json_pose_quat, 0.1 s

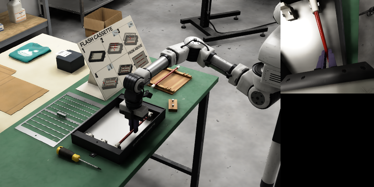R 648 331 34, 0 0 -100, -100 -6 0, 9. Base. Camera -103 1334 1020, 49 -68 -54, -81 -58 0
{"arm": {"position": [0.648, 0.331, 0.034], "rotation": [0.001, -0.728, 0.685, 0.000], "gripper": 0.009}, "base": [0.000, 0.000, 0.000]}

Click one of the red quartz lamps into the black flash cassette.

{"arm": {"rotation": [0.001, -0.730, 0.684, 0.000], "gripper": 0.022}}
